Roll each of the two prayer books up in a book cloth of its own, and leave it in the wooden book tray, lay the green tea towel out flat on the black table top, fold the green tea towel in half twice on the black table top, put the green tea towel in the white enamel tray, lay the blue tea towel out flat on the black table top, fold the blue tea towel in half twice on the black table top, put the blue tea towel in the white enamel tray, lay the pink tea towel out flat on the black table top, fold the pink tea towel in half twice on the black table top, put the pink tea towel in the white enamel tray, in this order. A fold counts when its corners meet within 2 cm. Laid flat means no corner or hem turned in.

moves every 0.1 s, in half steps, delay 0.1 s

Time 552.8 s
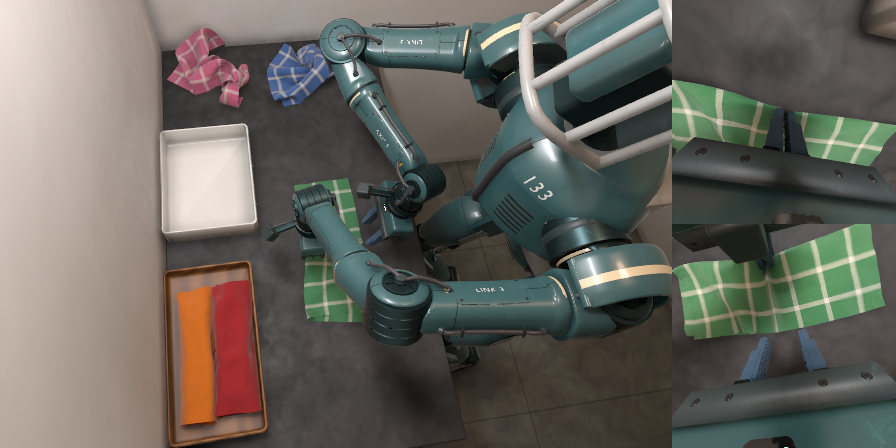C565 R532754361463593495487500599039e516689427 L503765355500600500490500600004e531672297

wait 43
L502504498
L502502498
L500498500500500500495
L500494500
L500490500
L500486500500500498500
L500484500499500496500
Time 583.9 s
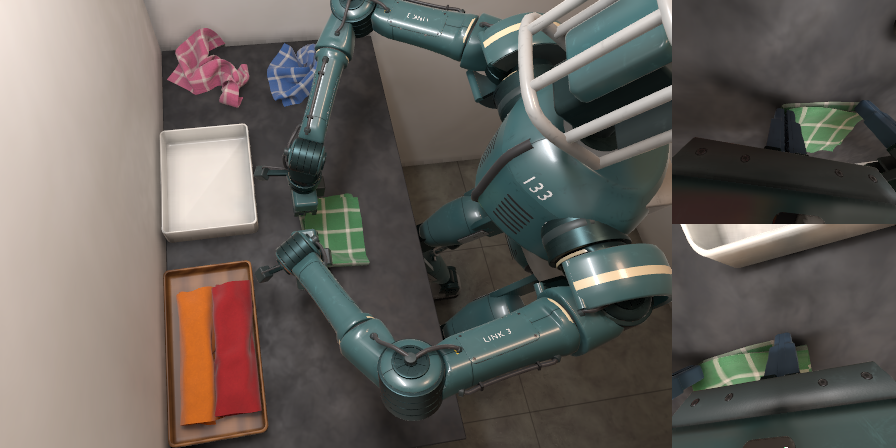C565 R495763377492600496485503599000e521683446 L506761345517595527486475596002e536678274

R500506500
R500506498
R500506500
R500506500
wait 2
L500500500504498501500
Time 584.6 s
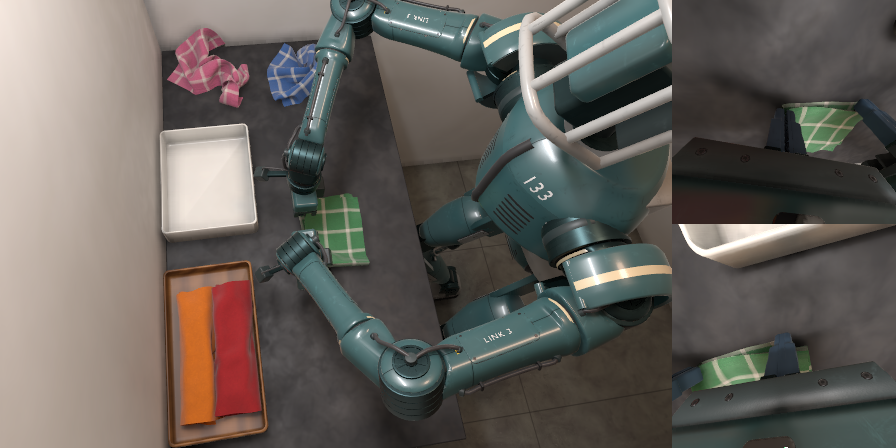C565 R494763377492600496485503599000e521683446 L506761345516595527486475596002e536678274

L500500498508498503500
L499502496512498502500
L497502496515500504500
L499502496519500504500
L499502496521498503500
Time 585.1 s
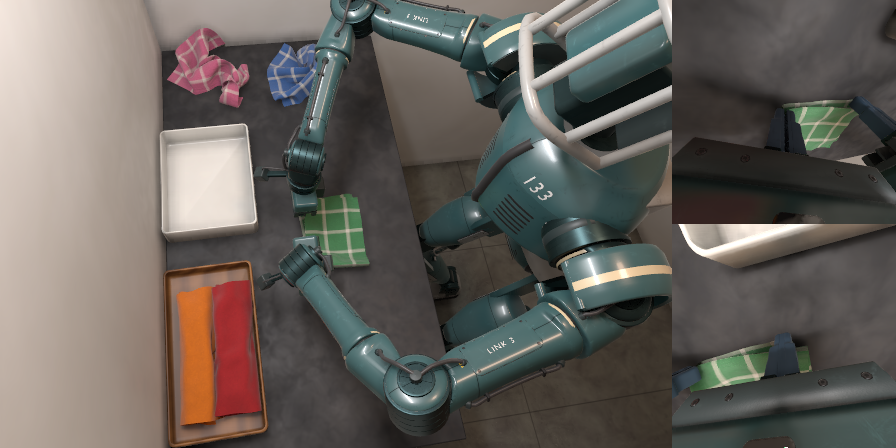C565 R494763377492600496485503599000e521683446 L506762344513591540485462591002e539681267

L499502496521498505500
R500504500 L499502496521498505500
L499502496521498505500
L499502496521498505500
L499500496521498505500
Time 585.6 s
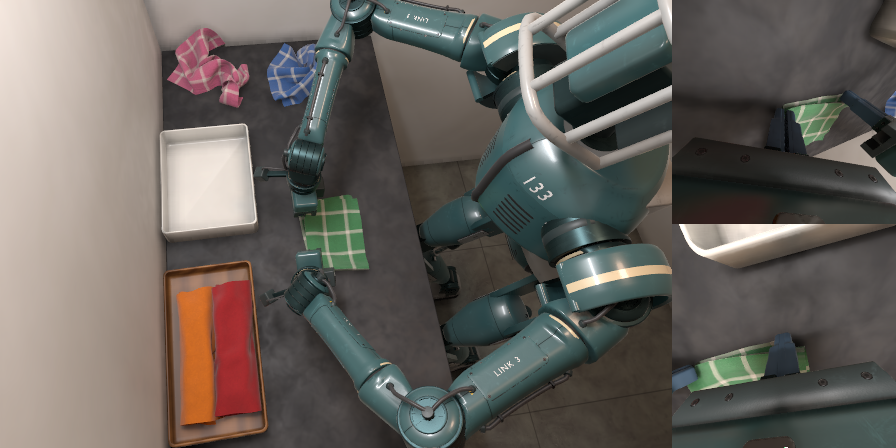C565 R494763377492600496485503599000e521683446 L506762343508583556486446583002e545687258

L499500496519498504500
L500502498517498504500
L500502498514498502500
L500500498510500503500
hold
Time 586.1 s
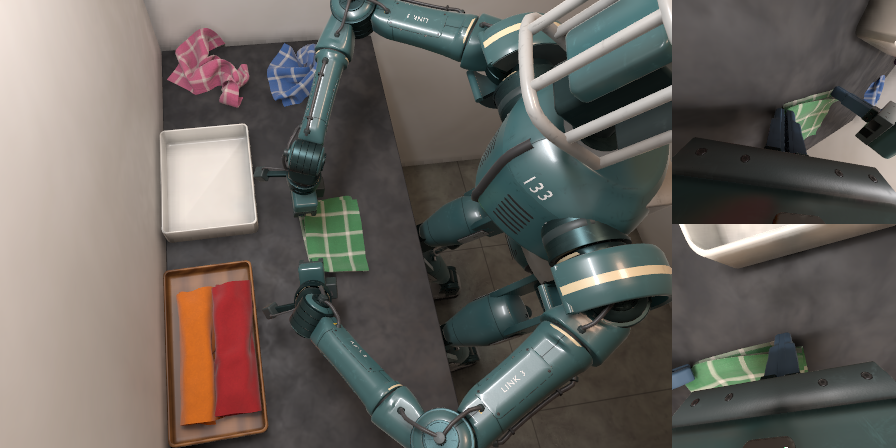C565 R494763377492600496485503599000e521683446 L506762343504574568487433573002e550693253

L500502500502500500500
hold
hold
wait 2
L500500498
L500500498502500502500
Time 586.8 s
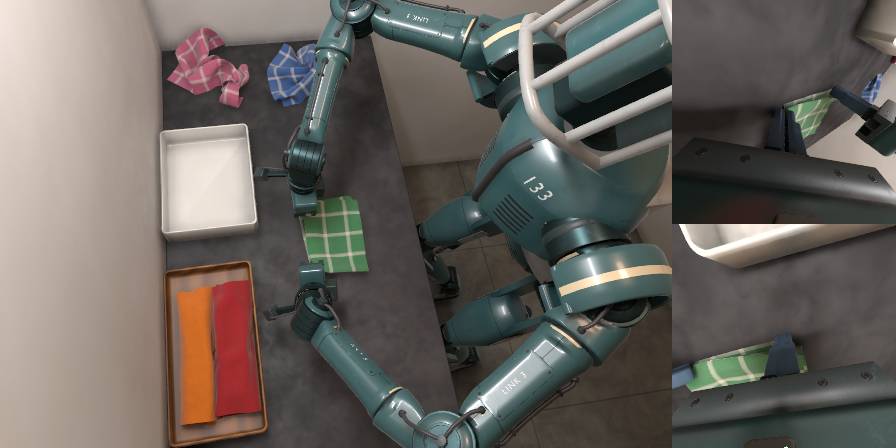C565 R494763377492600496485503599000e521683446 L506762343505573568487433573002e550694253

L499500496
L501500496504500501500
hold
L500502498504498499500
L500502498
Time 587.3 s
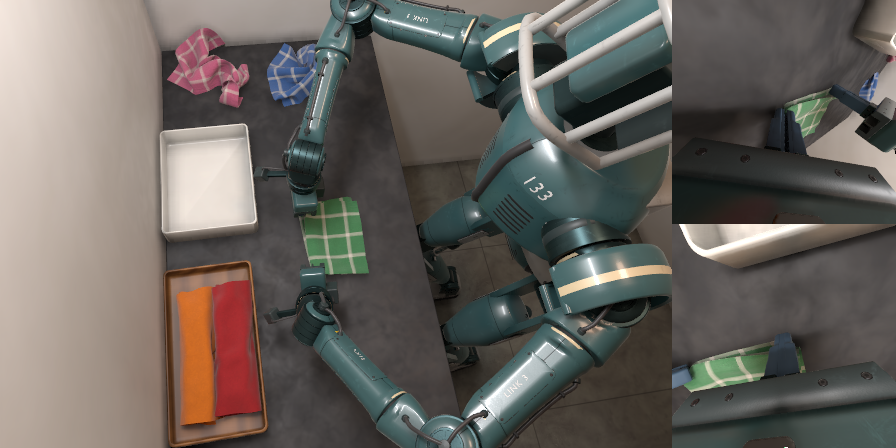C565 R494763377492600496485503599000e521683446 L506762342504571570487431571002e552695252

hold
L500500498
hold
hold
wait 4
L500500500500500500510
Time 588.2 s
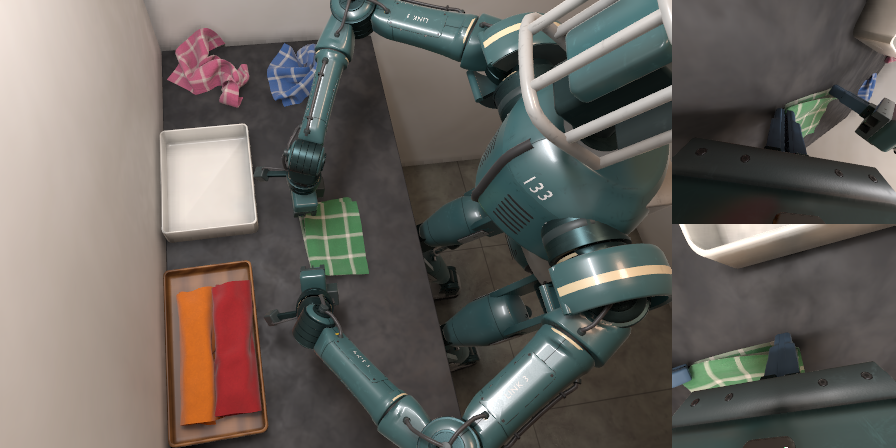C565 R494763377492600496485503599000e521683446 L506762341503571570487431571002e552695251

L500498500500500500507
hold
hold
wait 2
L500502500500500500507
R500502500
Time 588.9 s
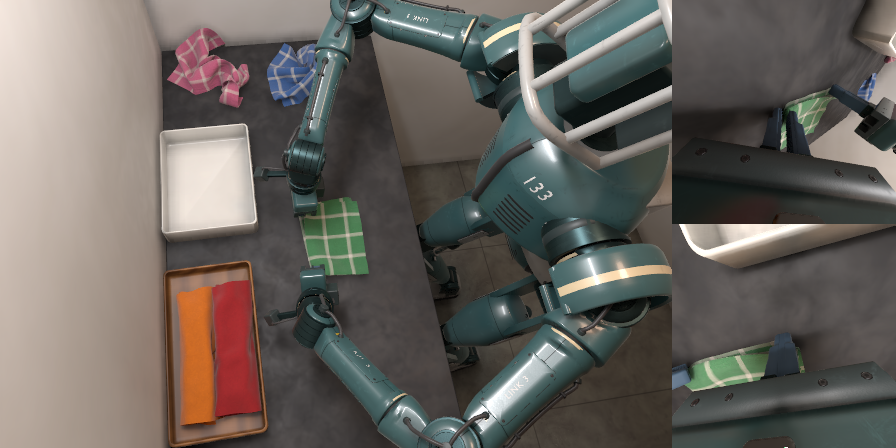C565 R494763377492600496485503599000e521683446 L506762341503571570487431571015e552695251

R500500502 L500498498500500500506
R500496502 L499494496
R500490502 L499490492
R500484502 L498488488
R500482502 L500484484
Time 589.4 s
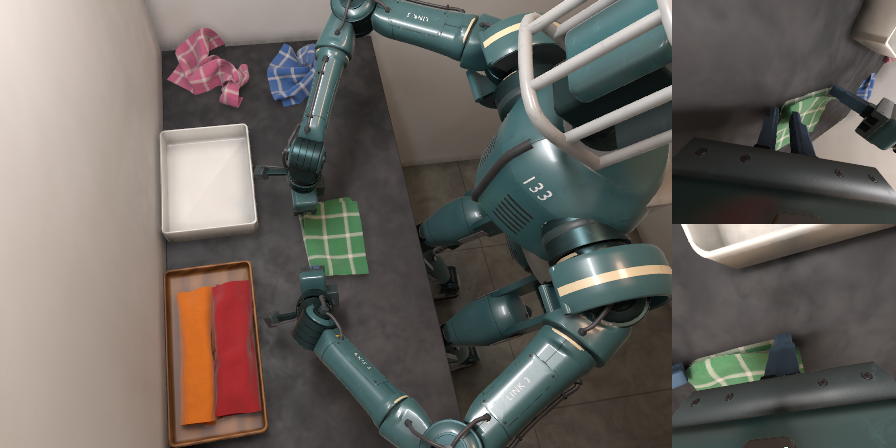C565 R495761377492600496485503599000e521682447 L506760340503571570487430571017e553694250

R499482504 L500484482
R499484504 L500484482
R499488504 L500486486
R501490506 L502488488498500500500
R505494507 L507492491494500501500
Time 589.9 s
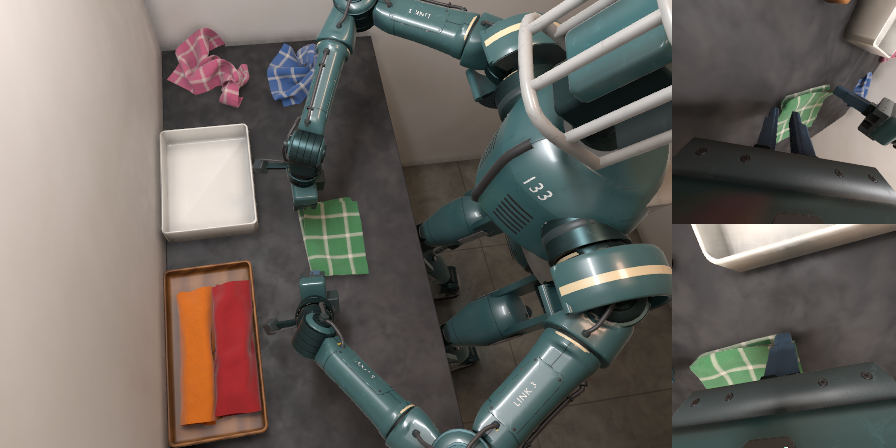C565 R494758379492600496485503599000e522680448 L506756335503571570487431571017e555691247

R512496511 L511494494490500501500
R518496516 L516494496484500500500
R525496519502500500500 L522494497478500501496
R529496518504500497500 L528494498474500502500e481444511
R529496518 L528496500472500500494e478446517
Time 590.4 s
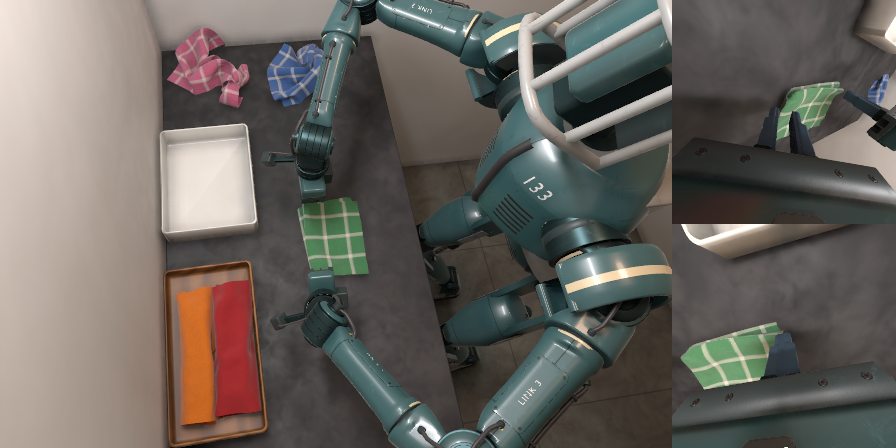C565 R500756383493600497485502599000e524680453 L512755334502582557487444582013e553682247

R531498518502500498500 L528496500470500500500e477452521
R530500516502500498500 L529498502472500502500e479452523
R528500512504500497500 L527498502474498502500e481460523
R525498509 L525498503476498501500e480468529
R523502507502500498500 L525502503480500501500e480474531
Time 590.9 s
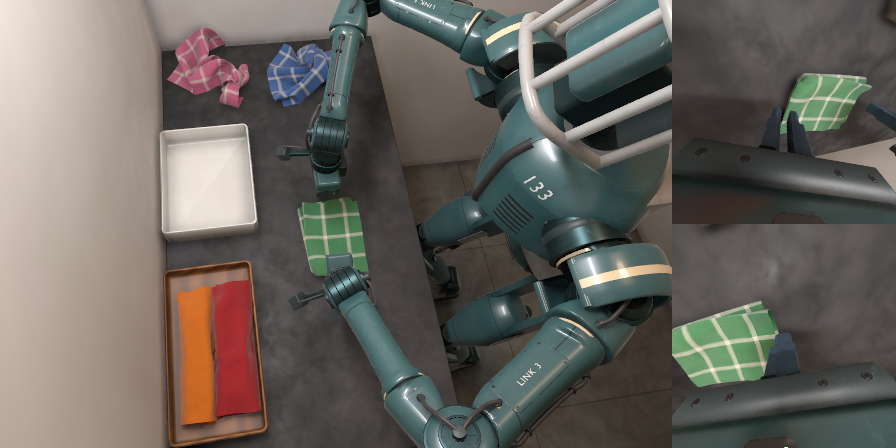C565 R508756386494600499485500599000e526679456 L519754334501594535487466593010e547670254

R521502505502500498500 L523506503480500501497
R521504503502500498500 L523506505480498501500
R523506505504500497500 L525510505482498500496
R521506505 L523510505482498500500
R519506504502500498500 L523512505482500500495
